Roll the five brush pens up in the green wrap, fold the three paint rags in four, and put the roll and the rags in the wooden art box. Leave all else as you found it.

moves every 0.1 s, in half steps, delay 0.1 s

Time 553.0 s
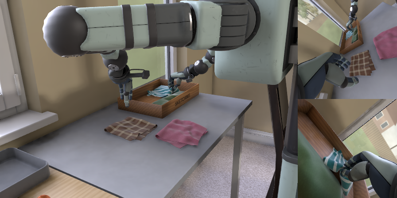C519 R525609598469593521424463553000t512536602i516548605m503548605r489543602e584513556 L478577470500600510497510401040t512487604i518434605m503435606r490434602e464511375

R504500498500500498500
hold
R500498498
hold
hold
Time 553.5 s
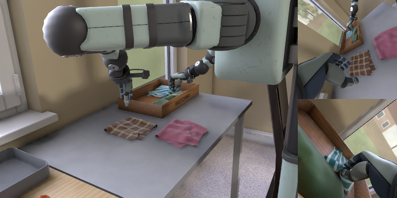C519 R526609597470593520423464553000t512536602i516548605m503548605r489543602e584513556 L478577470500600510497510401040t512487604i518434605m503435606r490434602e464511375

R502498496
R504498494498500498500
R506498496
R508498496498500496500
R506498494498500496500t503512496i501491497m500495498r500501500
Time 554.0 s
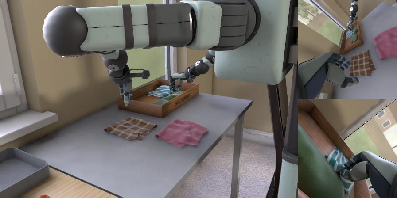C519 R527610597471594519423465553000t512536602i516548605m503548605r489543602e584513556 L478577470500600510497510401040t512487604i518434605m503435606r490434602e464511375

R502498496498500498500t502501500i501497499m500500499r500505500
R502498498498500498500t501492502i501503500m500504500r500509500
R502496498t501493502i500501500m501502500r500506500
R502494498500500498500t500489502i500506501m500505501r500506500
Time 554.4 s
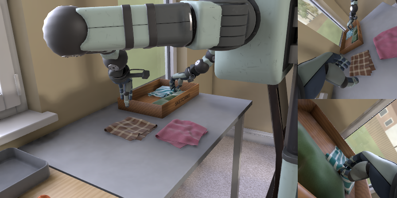C519 R527610596473595518422468554005t513532603i518549605m503550605r489549602e584512556 L478577470500600510497510401040t512487604i518434605m503435606r490434602e464511375

Rt500495501i500502501m500502501r500502500
R502496496498500498500t500495500i500505500m500505500r500505500
R502496496t500500499i500501500m500501500r500501500
R502494496498500498500t500497500i500504500m500504500r500504500
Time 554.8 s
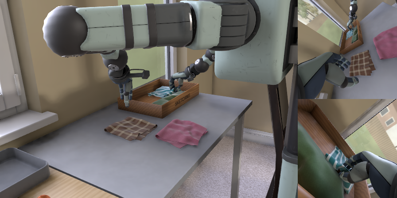C519 R527609596475595517422470554017t513525604i518554605m503554605r489554602e584510556 L478577470500600510497510401040t512487604i518434605m503435606r490434602e464511375

R502494496498500496500t500499500i500501500m500501500r500501500
R504490496498500496500t500495500i500504500m500504500r500504500
R508488496498500494500t500499500i500501500m500501500r500501500
R510482494496502494500t500496500i500504500m500504500r500504500
